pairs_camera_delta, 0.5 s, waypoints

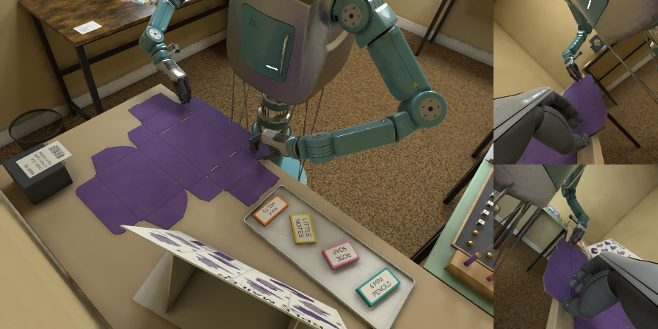R -221 -231 1187, 15 84 52, 60 34 -72, 21, tips 14 29 124, 21 65 126, 4 65 125. L 46 -37 1049, -39 43 82, 75 66 1, 21, tips 15 -29 124, 21 -65 125, 4 -65 125. Base. Camera 790, 8 -65 -76

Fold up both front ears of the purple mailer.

R: position x=+9 y=+6 z=-2 rotation rx=+0.5 ry=+0.2 rz=-0.1 grip=+3 thumb thumb_x=+1 thumb_y=-3 thumb_z=+1 index index_x=+0 index_y=+0 index_z=+0 middle middle_x=+0 middle_y=+0 middle_z=+0 | L: position x=-7 y=-5 z=+6 rotation rx=+0.2 ry=-0.4 rz=-0.3 grip=+2 thumb thumb_x=+0 thumb_y=+2 thumb_z=+1 index index_x=+0 index_y=+0 index_z=+0 middle middle_x=+0 middle_y=+0 middle_z=+0 | base forward=+0 left=-1 turn_left=+0.0
